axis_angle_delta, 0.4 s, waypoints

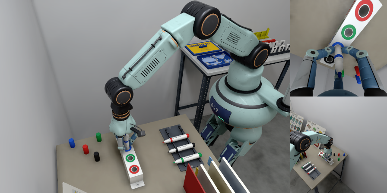R 597 56 64, 0 4 -100, 100 -8 0, 12, tips 0 -19 146, 14 8 146, -6 3 146. Base. Camera 772 593 759, -34 -70 -63, -90 44 0

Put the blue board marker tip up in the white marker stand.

position: 0.0 0.0 0.0; gripper: 3.2; thumb: 0.0 -0.6 0.0; index: 0.7 0.4 0.0; middle: -1.4 0.8 0.1
